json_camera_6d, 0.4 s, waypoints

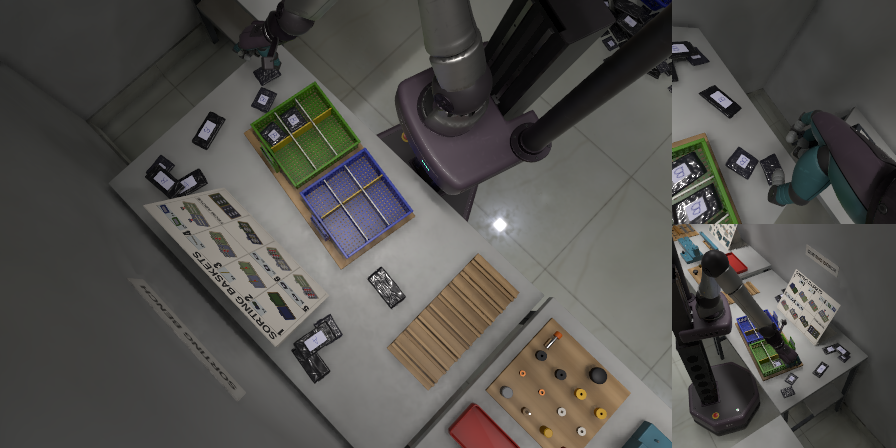R -191 -403 1114, 2 23 97, -94 -33 9, 27, tips 16 18 110, 16 77 111, 7 44 74, -10 40 66, -21 39 59. Base. Camera 1972, 0 -16 -99
{"arm": {"position": [-0.191, -0.403, 1.114], "rotation": [-0.344, 0.916, -0.208, -0.939, -0.331, 0.092], "gripper": 0.027, "thumb": [0.016, 0.018, 0.110], "index": [0.016, 0.077, 0.111], "middle": [0.007, 0.044, 0.074], "ring": [-0.010, 0.040, 0.066], "little": [-0.021, 0.039, 0.059]}, "base": [0.000, 0.000, 0.000]}

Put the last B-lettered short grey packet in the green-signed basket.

{"arm": {"position": [-0.204, -0.389, 1.230], "rotation": [-0.413, 0.898, -0.149, -0.911, -0.408, 0.070], "gripper": 0.040, "thumb": [0.015, 0.009, 0.117], "index": [0.015, 0.084, 0.117], "middle": [0.007, 0.044, 0.074], "ring": [-0.010, 0.040, 0.065], "little": [-0.021, 0.039, 0.060]}, "base": [0.000, 0.000, 0.000]}
